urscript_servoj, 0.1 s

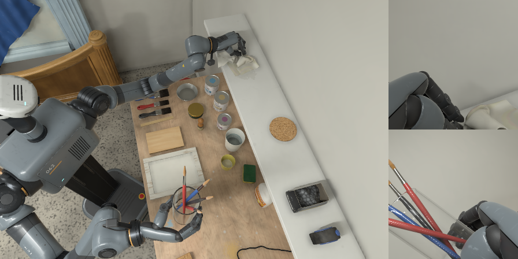R joints 57 28 -21 111 39 -52 112, 623 43 1554, 15 99 1, 99 -15 1, 40, tips 18 16 123, 26 73 124, 6 71 124, -15 72 120. L joints 8 53 40 103 12 -68 39, 473 725 1412, 53 41 -74, -34 -70 -63, 0, tips 16 -37 124, 24 -49 125, 6 -48 125, -13 -48 121. Torso joints 833. Camera 692 -65 2240, -22 39 -89, 86 51 1
servoj([0.9883, 0.4929, -0.3649, 1.9440, 0.6734, -0.9024, 1.9540]) # right
rq_move(149) # right
set_thumb([0.018, 0.016, 0.123]) # right
set_index([0.026, 0.073, 0.124]) # right
set_middle([0.006, 0.071, 0.124]) # right
set_ring([-0.015, 0.072, 0.120]) # right
servoj([0.1440, 0.9204, 0.7035, 1.8037, 0.2068, -1.1813, 0.6789]) # left
rq_move(255) # left
set_thumb([0.016, -0.037, 0.124]) # left
set_index([0.024, -0.049, 0.125]) # left
set_middle([0.006, -0.048, 0.125]) # left
set_ring([-0.013, -0.048, 0.121]) # left
set_torso([0.833])

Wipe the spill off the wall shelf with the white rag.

servoj([0.9927, 0.4922, -0.3670, 1.9423, 0.6717, -0.9058, 1.9555]) # right
rq_move(188) # right
set_thumb([0.021, 0.043, 0.118]) # right
set_index([0.026, 0.056, 0.120]) # right
set_middle([0.006, 0.061, 0.120]) # right
set_ring([-0.016, 0.067, 0.119]) # right
servoj([0.1248, 0.9471, 0.7765, 1.7297, 0.2772, -1.1372, 0.6019]) # left
set_thumb([0.021, -0.067, 0.110]) # left
set_index([0.022, -0.030, 0.116]) # left
set_middle([0.006, -0.039, 0.120]) # left
